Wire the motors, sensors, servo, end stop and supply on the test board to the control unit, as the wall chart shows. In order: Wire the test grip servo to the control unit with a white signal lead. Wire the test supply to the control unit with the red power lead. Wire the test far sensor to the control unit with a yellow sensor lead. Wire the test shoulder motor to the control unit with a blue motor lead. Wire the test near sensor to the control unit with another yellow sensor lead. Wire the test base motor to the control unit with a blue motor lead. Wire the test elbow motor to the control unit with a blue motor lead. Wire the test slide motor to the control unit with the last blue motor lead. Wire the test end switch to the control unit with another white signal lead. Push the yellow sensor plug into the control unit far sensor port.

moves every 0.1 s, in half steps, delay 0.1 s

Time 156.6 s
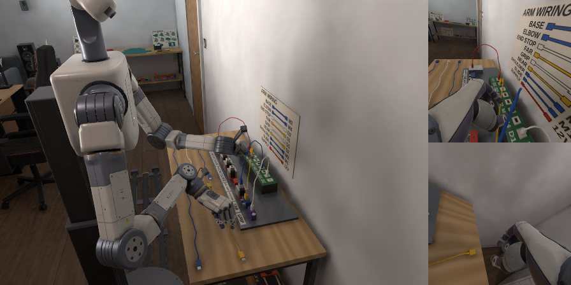C528 R505675428522593471587468462011t515528625i515565625m506543574r490540566l479539560e437638376 L534665530569571515522500402013t515473624i515433625m506456574r490460566l478461559e434641535

R509514499489492507500 L451412437e503502471
R509512499489492507500 L446414439503502503500e506500475
R507512498491492508500 L437420445507508511500e499502475
R507514498492492506500 L434438463512514516500e479510466
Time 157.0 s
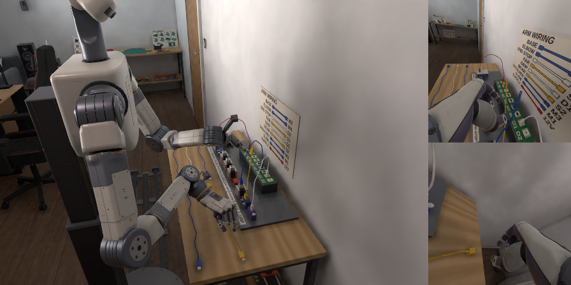C528 R506677428519592465590470469011t515528625i515565625m506543574r490540566l479539560e439638377 L523648518568571515521501402013t515473624i515434625m506456574r490460566l478461559e434642531

R509514499490492505500 L436464482514518523500e461516471
R508514500489492507500 L443488501516522528500e452516485
R508514500489492507500 L448500511518524529500e454514500
R508512500489490507500 L453508517520524529500e457512510
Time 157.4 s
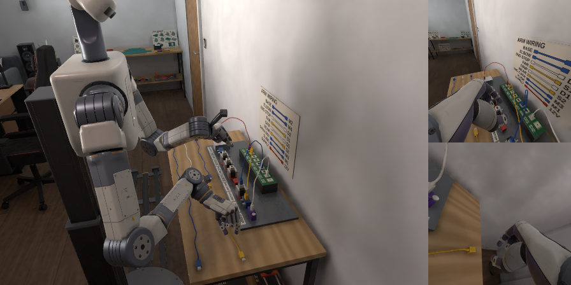C528 R508680427517590460593472476011t515528625i515565625m506543574r490540566l479539560e441638377 L511639513559579514509511401013t515473624i515434625m506456574r490460566l478461559e427644526

R509512499489490507500 L457512516520524529500e462510515
R507514498489492507500 L464516514518522529500e464508510
R507514498489492507500 L469522511518522529500e458508495
R507514498492492506500 L477530514518522531500e455508484
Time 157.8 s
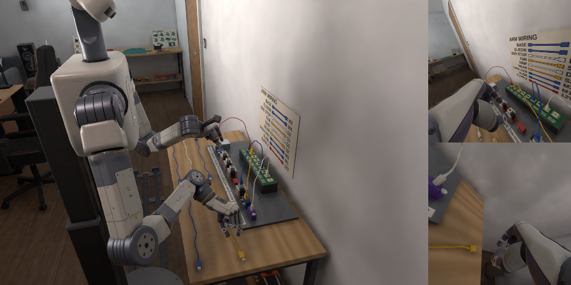C528 R509682427515587454596475484011t515528625i515565625m506543574r490540566l479539560e444638377 L501642516545588516489524404013t515473624i515434625m506456574r490460566l478461559e419646528

R509514499492492506500 L483536514518522531500e464506493
R509514499489492507500 L488540513518520531500
R508514500489492507500 L490540512518520531500
R508514500489492507500 L492542512518522531500
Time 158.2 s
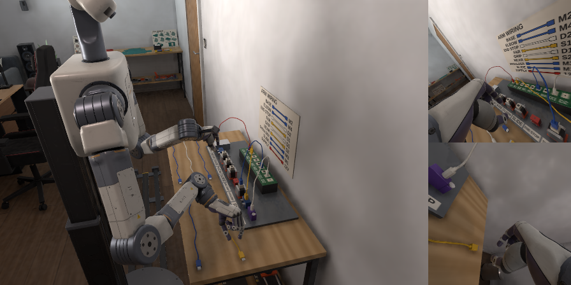C528 R511685426514585449597479491011t515528625i515565625m506543574r490540566l479539560e446638378 L497648519529593522469531410013t515473624i515434625m506456574r490460566l478461559e413648527

R507514498489492507500 L490540512518522531500
R507512498489492507500 L490542512518522531500
R507514498490492505500 L490540512516520530500
R509514499490492505500 L490542512516520530500
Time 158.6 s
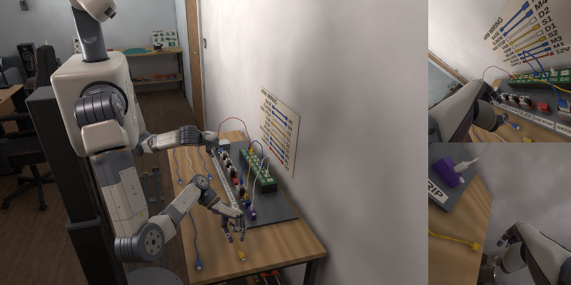C528 R512688426513581443599483498011t515528625i515565625m506543574r490540566l479539560e448638379 L494657522512594530449532420013t515473624i515434625m506456574r490460566l478461559e412647532

R509514499491492508500 L490542512516522530500
R509514499491492508500 L490544512518522531500e501494530
R507514498489492507500 L488542511518522531500
R507514498489492507500 L488542511518522531500
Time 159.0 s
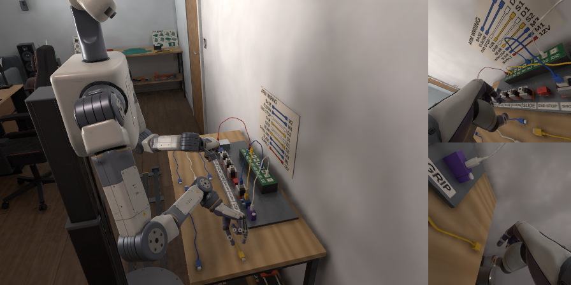C528 R514690425512578439599488504011t515528625i515565625m506543574r490540566l479539560e449637380 L492665524498591540432528432013t515473624i515434625m506456574r490460566l478461559e411647537

R506514500490492505500 L488544511518522531500
R507512498492492506500 L490544512516520530500e495500511
R504510499492494506500 L488542511516520530500e486504498
R505508497494496505500 L486544510516522530500e486502498
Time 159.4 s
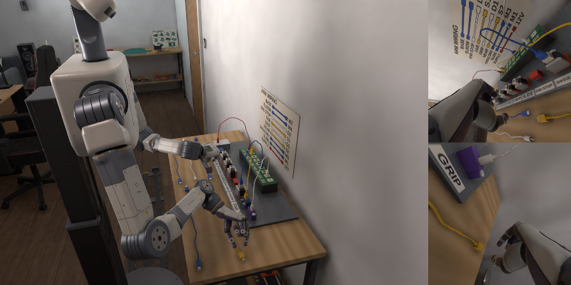C528 R515693425513574434599492510011t515528625i515565625m506543574r490540566l479539560e451637381 L489673527486584553418520446013t515473624i515434625m506456574r490460566l478461559e411646541

R504508499495496503500 L487550509516522530500
R504506499495496503500 L491560503515520526500
R502506501495496503500 L496574492511516520500e509500497
R502504501 L500574485507510513500e516500495
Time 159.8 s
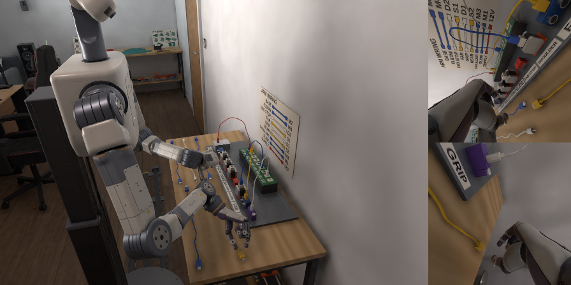C528 R516694425513572431599496514011t515528625i515565625m506543574r490540566l479539560e452637381 L486683529478574564408507461013t515473624i515434625m506456574r490460566l478461559e410646541

R502504501499498502500 L502556486e515500492
L501532490
hold
hold
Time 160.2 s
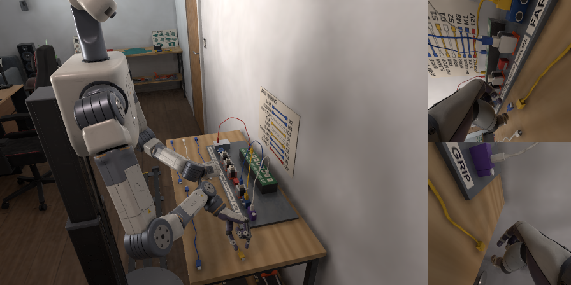C528 R516695425513571431599497515011t515528625i515565625m506543574r490540566l479539560e453637382 L486694527477570567406503465013t515473624i515434625m506456574r490460566l478461559e412646539

hold
R498512508500490500500 L503514497500504500500t500499500
R496524513500482500500 L507528492500508500500t500495499i500504499m500500499r500500499
R494534513500478500500 L505536489500510500500t500499500i500499500m500501500r500499500
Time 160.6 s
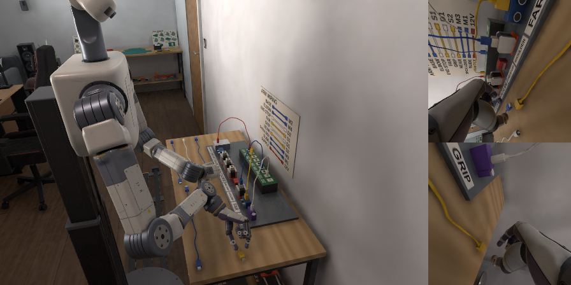C528 R516696425514571431599497517011t515528625i515565625m506543574r490540566l479539560e452637382 L486696527478571567406503465013t515473624i515434625m506456574r490460566l478461559e412646539

R495536509500480500500 L502536492500510500500t500496499i500503499
R497536503500486500500 L501536496t501493499i501506499m500500497r500500497l501499498
R497532501500492500500 L500532500t501492498i501509498m500500497r500500497
R500526500500496500500e503500503 L500524500498502499500t500504501i499496501m500500501r500500501l500500501
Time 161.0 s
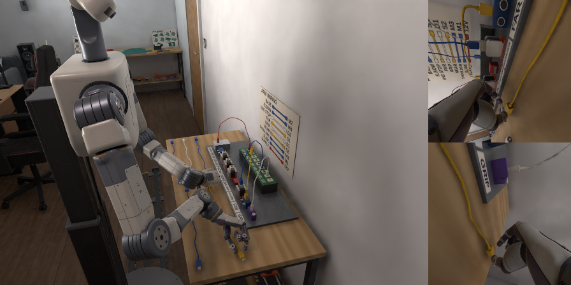C528 R516702427523571433595497530011t515528625i515565625m506543574r490540566l479539560e452637381 L487703525481570569404503471006t515468623i516437624m506457573r490459565l479461559e412646538

R500518500 L499516502t501508502i499494502m500500502r500500502
L499514504t503508502i499494502m500500502r500500502
R501504503 Lt501503500i500499500
Lm500500501
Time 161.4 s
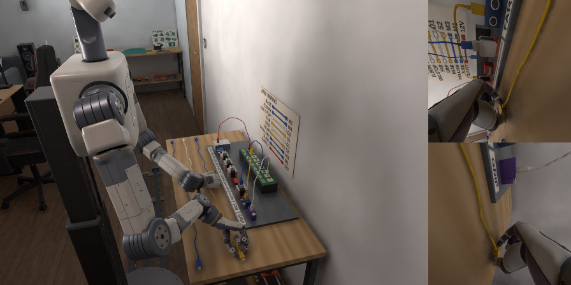C528 R516706427524571433595497531011t514528625i515565625m506543574r490540566l479539560e452637381 L487706525482571568404503472011t514471624i515434626m506457573r490459566l478461559e412646537

hold
hold
Rt502506500i501495500 Lt501497500i500504500
hold
Rt502507500i501495500 Lt501496500i500504500
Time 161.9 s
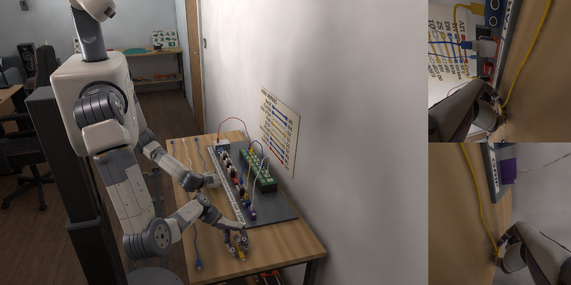C528 R516706428524571433595497531011t513528625i515564625m506543574r490540566l479539560e452637382 L487706525482571568404503472011t514472624i516435625m506457574r490459566l478461559e413646537

Rt501506500i500495500 Lt501496500i500504500
Rt501502499i500498499 Li500505500
Rt502511496i501490496m500500499r500501498l500500499 Lt501496500
Rt503519493i503481493m500500497r500500497l500500497 Lt502493498i501508497m500500499r500500499l501500499
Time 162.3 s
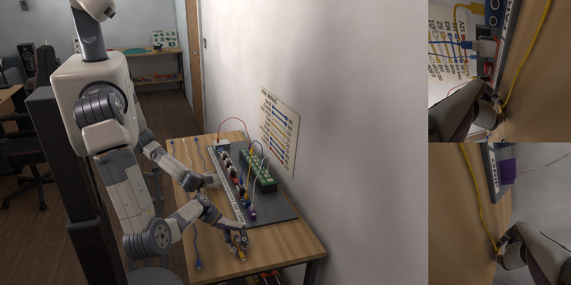C528 R516706428524571433595497531005t513533625i515562626m506543574r490540566l479539560e452637382 L487706525482571568404503472006t514469624i515439626m506457574r490459566l478461559e412646537

Rt504525490i504477490l501500497 Lt503484495i503516494m500500497r500500497l501500497
Rt504523491m500500497r500500497 Lt503477491i504523490
R500500500m500500497r500500497l501501498 L500500500m500500497r500500497l501500497
R499490502t503516494i503484494m500500497l500500498 L499496496t503477491i502523490m500500497r500500497
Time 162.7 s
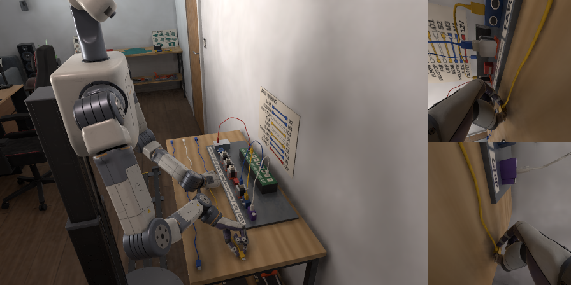C528 R516706428524571434595497531002t514534624i516560625m507544571r491540563l479539557e452637382 L487706526482571569404503472003t514467624i518441625m506457572r490460563l479461557e412646538

R500478506t502510497i502490497m500500497r500500497l500500498 L499490489t505478492m500500497l500500498
R501460511m500500497l500500498 L500470485499500502500m500500497r500500497l500500498
R498446514503502499500i501490497m500500497r500500497l500501498 L505448485499498497500t508482494i499519491m500500497l500500498
R497438518513510493500m500500497r499501498l500501498 L505438489495492490500t507489497i498512495m500500497r500499497l500499498
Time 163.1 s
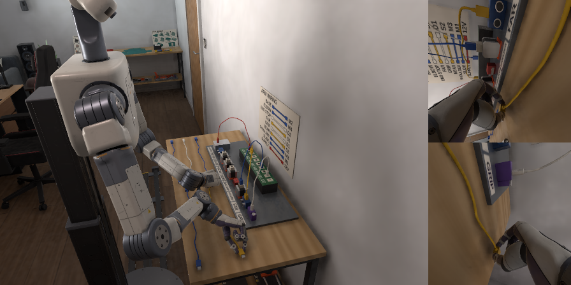C528 R516702429524571434595497531004t514534624i516560625m507544567r491540560l479540554e452637381 L488703524482571568404503472002t510466623i520442625m506457568r490460560l479461554e412647538

R498442518521518488500 L506438495489484482500t507491498i498510496m500500497l500499498e498500508
R502454515526522485500m500501498r500501499l500501498 L507450504484480476500m500500497r500499498
R502466513528524486500t502512496i502488496m500501498r500501499e492504504 L508464509483478474500t502488497i502512496m500499498r500499498l500499499
R505472512528524484500t502511497i502490497l500501499 L507472511484478472500t500489497i502511497
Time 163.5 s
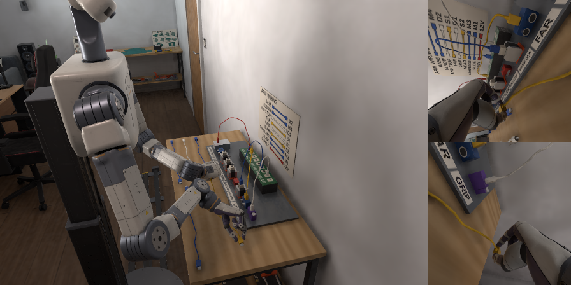C528 R515691432523577440597487521004t514534624i516561625m507544564r490541557l479541552e451637380 L489692523485577562408511463005t515468624i516441625m506456564r490459557l479460552e411647539

R503472509528524484500r500501499 L505472510484478472500t499489497m500499499r499499499l500499499
R503472509528524484500r500501499 L505472510484478472500r499498499
R501474511528524484500 L505472510484478472500t500489497
R503474511528526484500 L507474513484478472500
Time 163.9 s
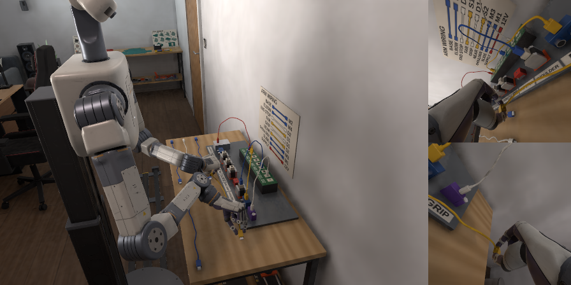C528 R516686435523585453597475501004t514534624i516561625m507545563r490542556l478542551e448638381 L490686524492586550418523448005t512468624i516441626m506455563r490457556l478459551e408647539

R503474509528526484500 L507474511484478472500
R501476509528524484500 L505474510484478472500
R501474511530524484500 L503474509484478472500
R501478511530524484500 L503476509484478472500t501490497
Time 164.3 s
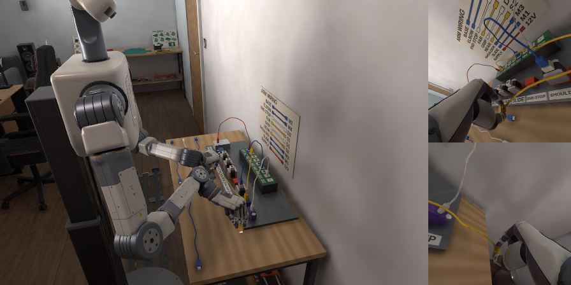C528 R517681437526591466592466479004t514534624i516561625m507545563r490542556l478542551e445640384 L492681526502592540432530433005t511468624i516441626m506455563r490457556l478458551e405647538

R501480511528524484500e488508513 L506480508483478474500
R501486511528524484500 L506486506484478472500
R501490511528524484500 L506490506484478472500
R501494511528524484500 L505492506484478472500
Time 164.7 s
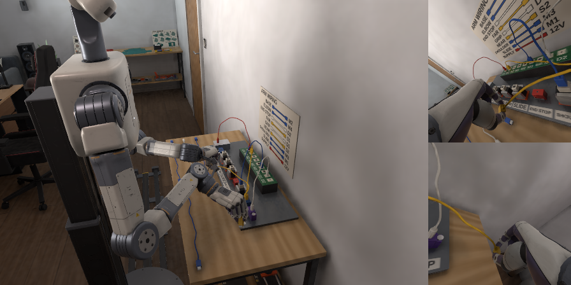C528 R517677440531593480583463457004t514534624i516561625m507545563r490542556l478542551e442642386 L493677527515594530449533420005t511468624i516441626m506455563r490457556l478458551e402647536

R498494512528524484500 L503494505484478472500e488500492
R498496512528524486500 L503496505484478472500
R498498512528524486500 L503498505484478472500
R500498513528524484500 L503498503483478474500
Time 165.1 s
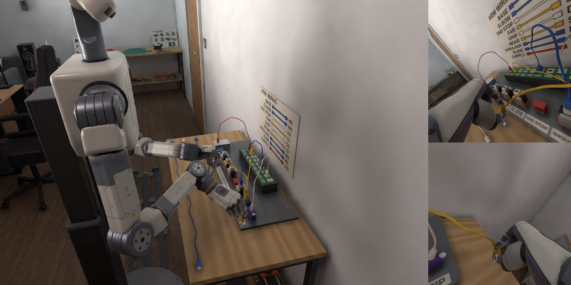C528 R517676443539592493570466437004t514534624i516561625m507545563r490542556l478542551e437644391 L495676528529593523469532410005t510468624i516441625m506455563r490457556l478458551e400648534

R500496513528524484500 L504496501483478474500
R498496512530524484500 L505496504484478472500
R498496512528524484500 L503498503484478472500e495500503
R498498512528524484500 L503498503484478472500e502500515
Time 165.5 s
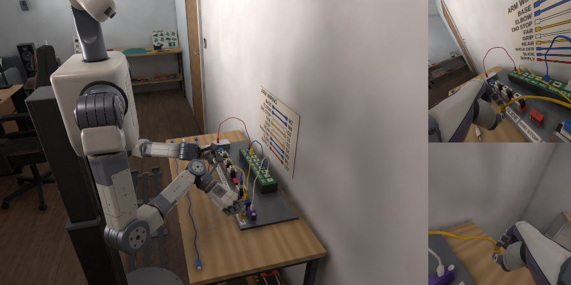C528 R517675446548587504555473421004t514534624i516561625m507545563r490542556l478542551e433646396 L496675529543588518489525404005t510468624i516441625m506455563r490457556l478458551e397648530

R500498515528524484500 L505498504484478472500
R500498515530524484500e486504525 L505498504483478474500
R500498515530524484500e488504526 L503498503483480474500e498500499
R499498510526522485500 L504496501483480474500e504498514
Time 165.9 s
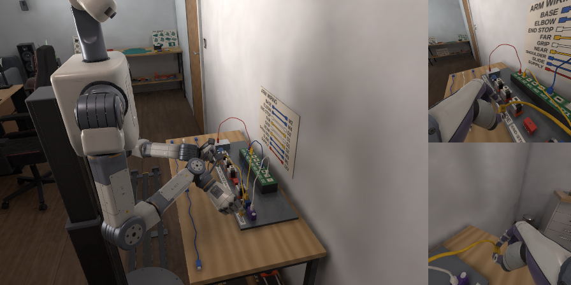C528 R518674449559580512538485409004t514534624i516561625m507545563r490542556l478542551e429647401 L498674529557580516507514401005t510468624i516441625m506455563r490457556l478458551e397648531

R498498512523520488500 L504498501486482477500
R499498510518514491500 L504500501490488484500
R498500506513510493500 L502500501493492489500
R500500500
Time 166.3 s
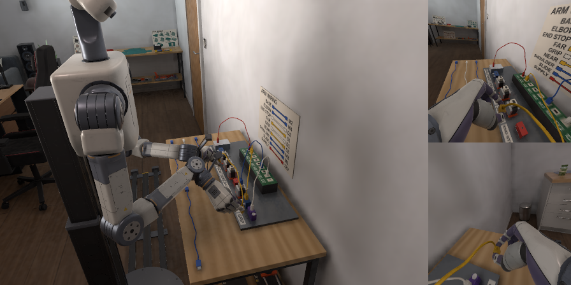C528 R518674451567572515524498403004t514534624i516561625m507545563r490542556l478542551e426648405 L499674530567572516520502402005t510468624i516441625m506455563r490457556l478458551e397648532

hold
hold
hold
B499503500
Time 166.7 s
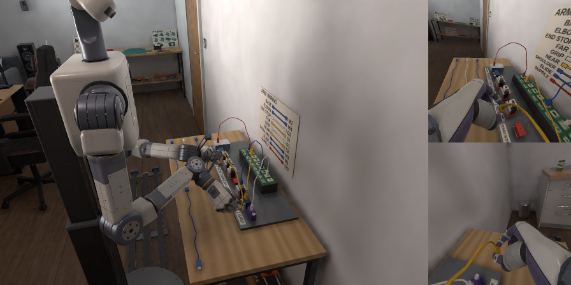C528 R518674451569571516522500403004t514534624i516561625m507545563r490542556l478542551e426648406 L499674530569571516522500402005t510468624i516441625m506455563r490457556l478458551e397648531

B499512500
B500525500
B500537500
B500547500
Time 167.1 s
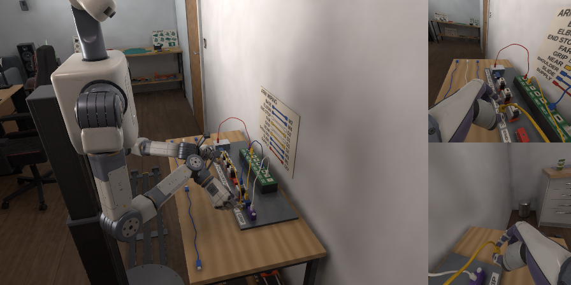C528 R516674457569571516522501403004t514534624i516561625m507545563r490542556l478542551e425648411 L497673535569571516522501402005t510468624i516441625m506455563r490457556l478458551e395648536

B500555500
B500560500
B499563501
B499563501
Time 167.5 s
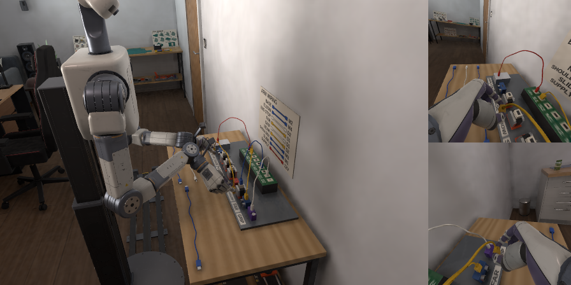C528 R511674482569571516522500403004t514534624i516561625m507545563r490542556l478542551e420648434 L492673561569571516522500402005t510468624i516441625m506455563r490457556l478458551e391648559

B500559500
B500553500
B500545500
B500535500
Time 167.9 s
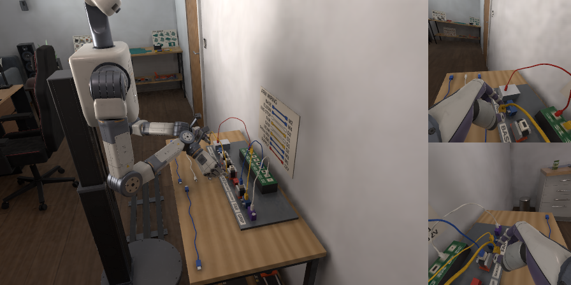C528 R505674508569571516523500403004t514534624i516561625m507545563r490542556l478542551e414648459 L486674586569571515522500402005t510468624i516441625m506455563r490457556l478458551e384648584

B500523500
B500510500
hold
hold
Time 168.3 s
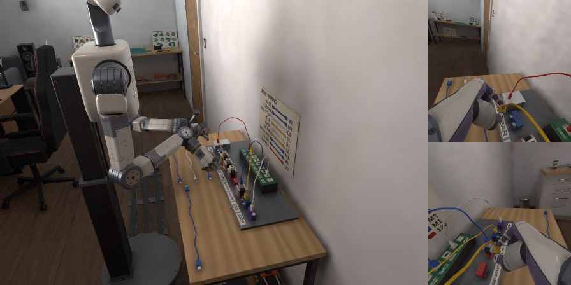C528 R503673516569571516522500403004t514534624i516561625m507545563r490542556l478542551e411648470 L484674594569571515522500402005t510468624i516441625m506455563r490457556l478458551e382648595

B500501500
hold
hold
hold
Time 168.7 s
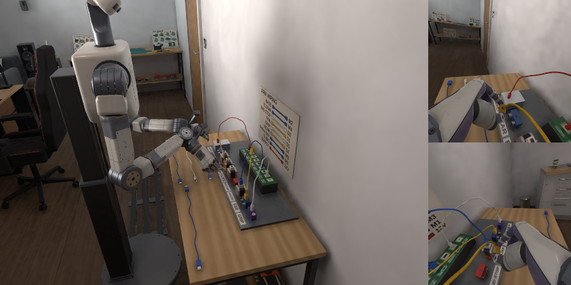C528 R503674515569571516523500403004t514534624i516561625m507545563r490542556l478542551e411648470 L484674594569571516522500402005t510468624i516441625m506455563r490457556l478458551e382648595

hold
hold
hold
hold
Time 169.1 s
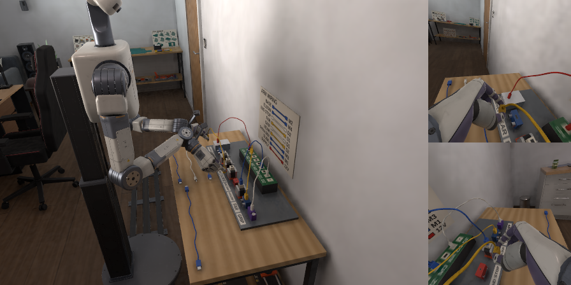C528 R503674515569571516522500403004t514534624i516561625m507545563r490542556l478542551e411648470 L484673594569571516522500402005t510468624i516441625m506455563r490457556l478458551e382648595

R503502505 L510506503
R509504505 L524514505
R518506510 L546528508
R524508512 L560538508
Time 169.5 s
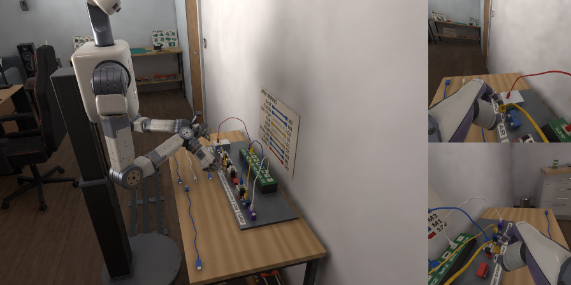C528 R504674516569571516522500403004t514534624i516561625m507545563r490542556l478542551e412648471 L487675594569571516522500403005t510468624i516441625m506455563r490457556l478458551e384648595

R525510514 L558544510
R521510513 L546544508t502487496i502513495
R514506509 L527536506t502485495i503516494
R509502505 L513524504t502482494i503518492
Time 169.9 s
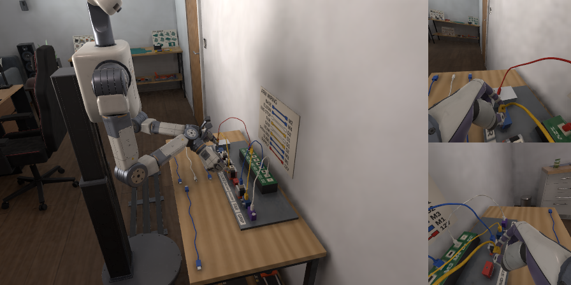C528 R509676519569571516522500403004t514534624i516561625m507545563r490542556l478542551e415648474 L498684596569571516522500403004t509468624i517442625m506455563r490457556l478458551e393648593

L504512501t503480494i502519492
Lt504488497i500511496e505500506
R500500500 Lt506491498i500508497
Li501509497
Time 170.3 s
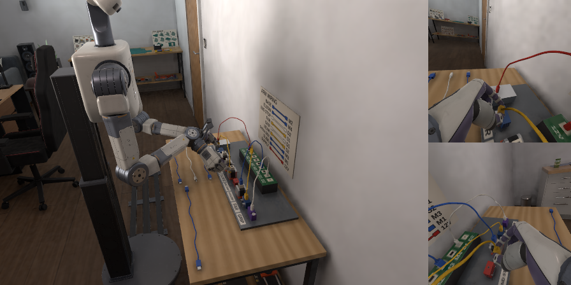C528 R510676519569571516522500403004t514534624i516561625m507545563r490542556l478542551e416648475 L499686596569571516522500403003t506467623i517442625m506455563r490457556l478458551e395648593

Lt506490498
hold
hold
L504502501493488496500
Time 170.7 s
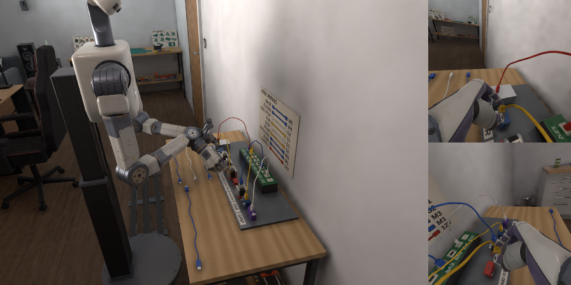C528 R510676519569571516523500403004t514534624i516561625m507545563r490542556l478542551e416648475 L499686596569571516522500402005t509468624i516442625m506455563r490457556l478458551e395648594

L508504502485474493500
L511506504481466492500
L511508504481466492500
L511508504482466490500e535494482
